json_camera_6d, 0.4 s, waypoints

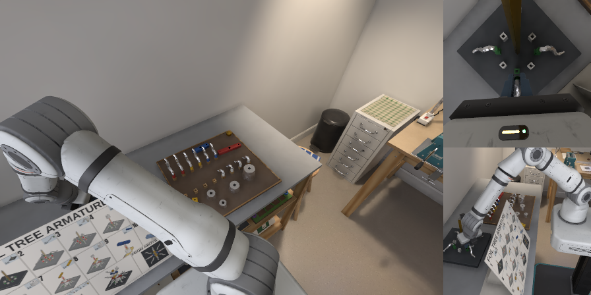R -479 194 786, 4 38 93, 100 7 -7, 13. Base. Camera 781, 0 -69 -72
{"arm": {"position": [-0.479, 0.194, 0.786], "rotation": [0.087, -0.924, 0.372, 0.996, 0.067, -0.065], "gripper": 0.013}, "base": [0.000, 0.000, 0.000]}

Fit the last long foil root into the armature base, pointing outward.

{"arm": {"position": [-0.478, 0.189, 0.797], "rotation": [0.087, -0.924, 0.372, 0.996, 0.068, -0.065], "gripper": 0.011}, "base": [0.000, 0.000, 0.000]}
